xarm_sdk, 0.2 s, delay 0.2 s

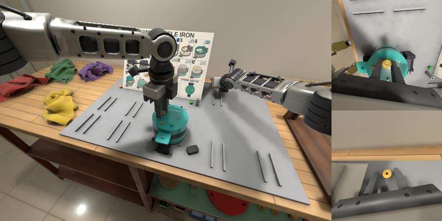R 754 -264 27, 79 0 -62, 0 -100 0, 40. L 449 20 106, 0 0 -100, 85 -52 0, 24. Base. Head 1 42. Camera 124 2 404, 74 1 -67, 2 -100 0
right.set_servo_cartesian([753.8, -264.3, 26.5, 179.9, -52.0, 0.2])
right.set_gripper_position(309)
left.set_servo_cartesian([448.5, 19.8, 105.6, 180.0, -0.2, 58.4])
left.set_gripper_position(183)
base.move(0.0, 0.0, 0.0)
head.move(1.1, 42.0)

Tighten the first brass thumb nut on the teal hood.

left.set_servo_cartesian([448.5, 19.7, 105.7, 180.0, -0.2, 59.8])
left.set_gripper_position(137)
